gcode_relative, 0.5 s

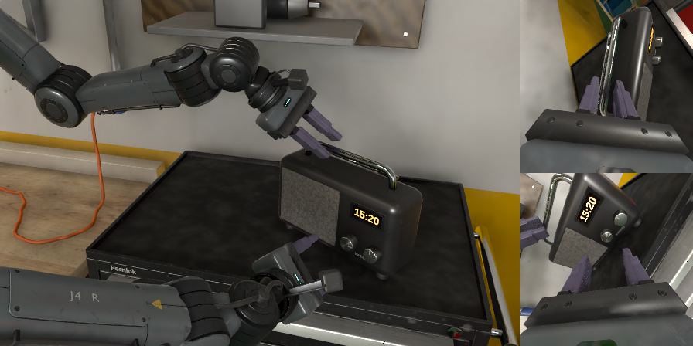R 674 -129 65, 65 73 -21, 41 -57 -71, 55. L 723 25 194, 75 -11 -66, -63 -45 -63, 27. Base. Camera 492 -721 523, 14 88 -45, 99 -15 1

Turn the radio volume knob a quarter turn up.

T1 G91 G1 X-25.1 Y-18.0 Z8.6 A0.0 B0.0 C0.0 S63.7
T2 G91 G1 X-52.5 Y7.3 Z46.2 A0.0 B0.0 C0.0 S63.7
